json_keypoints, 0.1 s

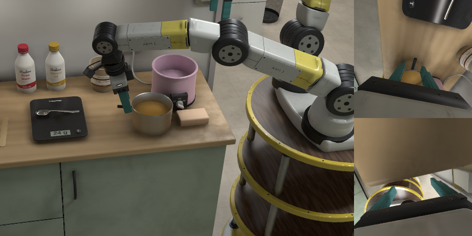R 366 -233 282, 0 0 -100, 0 -100 0, 110. L 709 -40 94, -26 -12 -96, -4 -99 13, 49. Camera 996 1456 1173, -23 -77 -60, -97 24 7
{"right": {"points": [366.6, -233.6, 401.9, 366.3, -168.5, 281.9, 366.3, -298.5, 281.8]}, "left": {"points": [740.7, -25.7, 208.4, 707.7, -74.0, 98.1, 710.2, -5.9, 89.0]}}

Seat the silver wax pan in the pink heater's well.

{"right": {"points": [366.3, -233.3, 401.9, 366.2, -168.3, 281.9, 366.2, -298.3, 281.9]}, "left": {"points": [737.2, -27.8, 192.3, 703.0, -76.3, 82.5, 705.4, -8.2, 73.2]}}
